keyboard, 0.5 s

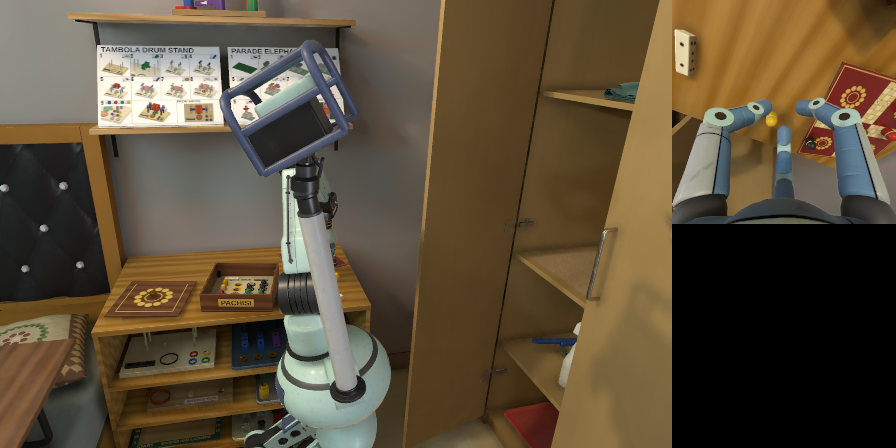R -40 775 1582, -2 100 4, -23 -4 97, 32, tips 0 -24 147, 20 12 146, -20 12 147. Base. Camera 858, 0 36 93, 100 -1 0

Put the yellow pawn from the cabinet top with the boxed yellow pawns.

> d46 f32 w20 k2 e4 l1 x1
